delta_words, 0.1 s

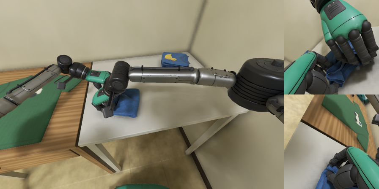R -141 389 265, 12 98 13, -99 10 12, 4, tips 15 41 122, 21 61 126, 4 59 125, -13 54 122, -28 55 109. L -146 386 368, 35 94 3, -93 35 6, 29, tips 15 -29 123, 21 -71 125, 4 -73 125, -13 -72 122, -28 -74 109. Base. Head 0 34. Camera 407, 0 74 68, 100 0 0

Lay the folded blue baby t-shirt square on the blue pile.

R right 1 down 4 tipaway 0 close 4t502517493i500486495m500495497r500499500l500500500 L right 3 down 5 tipaway 0 close 13t501489498i500508499m500504499r500504500l500505500 B500500500
